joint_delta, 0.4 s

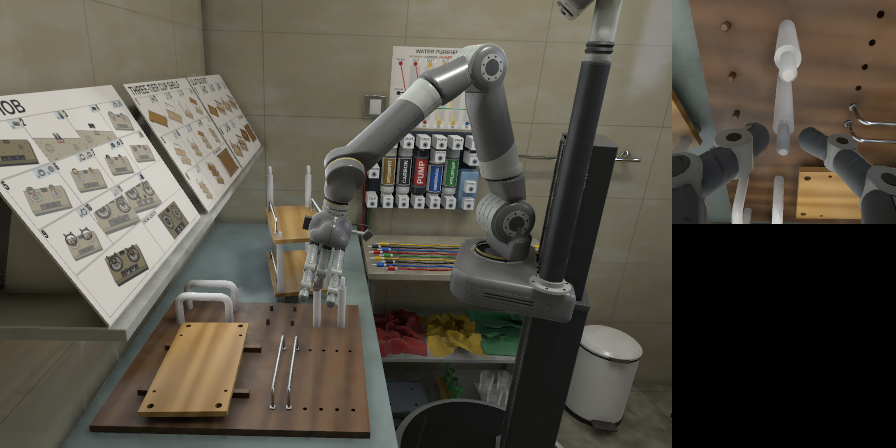R joints -29 14 11 117 -22 45 -77, 462 306 149, 18 7 -98, -37 93 0, 23, tips 0 -24 176, 30 124 157, 0 22 178, -30 125 157. Torso joints 694. Camera 68 1226 647, 34 -88 -33, -93 -37 3

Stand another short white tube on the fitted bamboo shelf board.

R500499500501500499500491t500505500i500500500m500496501r500500500
